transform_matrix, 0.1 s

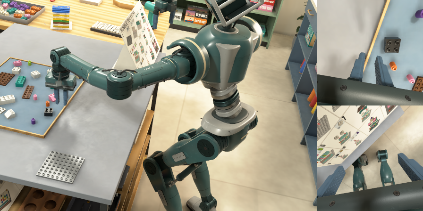R 411 -67 249, 0 0 -100, 0 -100 0, 110. L 382 558 62, -1 0 -100, 81 59 0, 22. Base. Camera -687 1328 979, 49 -66 -57, -74 -66 13
right matrix: 1.000 0.000 0.000 0.411 0.000 -1.000 0.000 -0.067 0.000 0.000 -1.000 0.249; gripper: 0.110
left matrix: -0.586 0.810 -0.006 0.382 0.810 0.586 0.000 0.558 0.004 -0.005 -1.000 0.062; gripper: 0.022
base: 0.000 0.000 0.000

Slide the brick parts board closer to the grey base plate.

left matrix: -0.524 0.851 -0.005 0.392 0.851 0.524 0.001 0.547 0.004 -0.004 -1.000 0.056
